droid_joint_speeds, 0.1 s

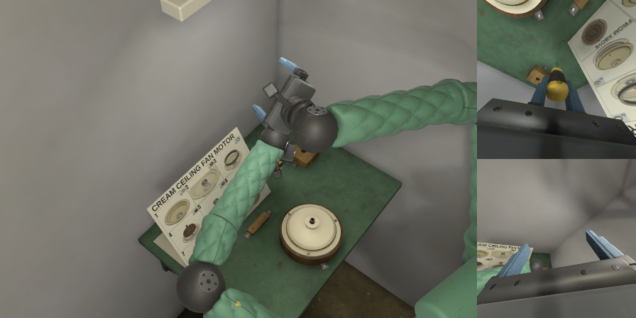R joints 157 14 -102 83 -99 95 -151, 660 40 1617, 89 -35 -31, -2 -69 72, 110. L joints 119 20 -103 94 -69 66 15, 783 -126 1069, 19 -29 -94, 84 54 0, 31. Torso joints 500. Camera 117 604 2392, 46 -39 -80, -68 -73 -4

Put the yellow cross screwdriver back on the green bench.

[0.00, 0.00, 0.00, 0.00, 0.00, 0.00, 0.00, 0.00, 0.13, -0.22, -0.35, -0.06, -0.60, -0.41, 1.51, 0.82, 0.000]
